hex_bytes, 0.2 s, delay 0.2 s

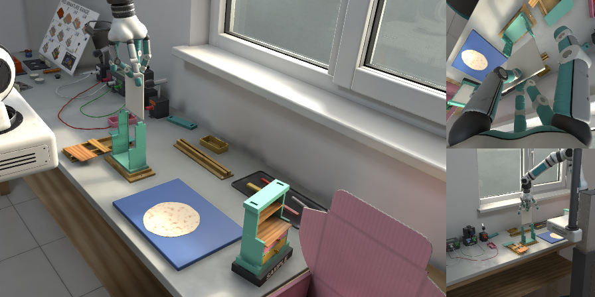R -215 395 1151, 15 99 -1, 82 -12 56, 4, tips 0 -12 147, 86 -28 147, 5 6 151, -7 8 147, -86 -28 147. Base. Camera 1461, 3 47 88, 100 -7 0

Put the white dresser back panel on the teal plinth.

8037FF8437FA7D3818FFF800800800800800800800800800800800800800800800800800800
